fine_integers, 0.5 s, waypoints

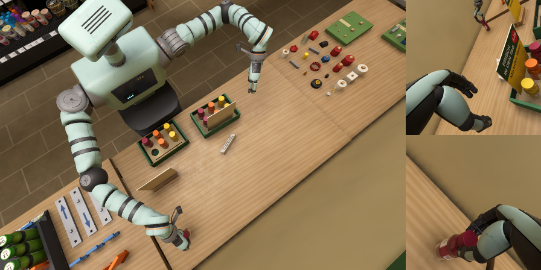R 729 -188 102, 0 1 -100, 100 0 0, 24, tips 13 17 105, 18 54 106, 4 53 106. L 381 421 242, 0 0 -100, -81 58 0, 45, tips 12 -10 104, 17 -68 106, 4 -68 105. Base. Camera 672 10 956, -30 14 -95, 58 82 -6
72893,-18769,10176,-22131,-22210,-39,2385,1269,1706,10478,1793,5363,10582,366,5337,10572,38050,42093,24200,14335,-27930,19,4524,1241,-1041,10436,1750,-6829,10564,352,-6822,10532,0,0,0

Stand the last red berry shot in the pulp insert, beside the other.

72935,-18789,20722,-19645,-24440,10,884,1346,3411,10102,1677,4298,10235,349,4684,10355,38036,42106,24205,14147,-28055,-59,4543,1225,-1054,10436,1747,-6846,10565,357,-6862,10523,-5,50,2
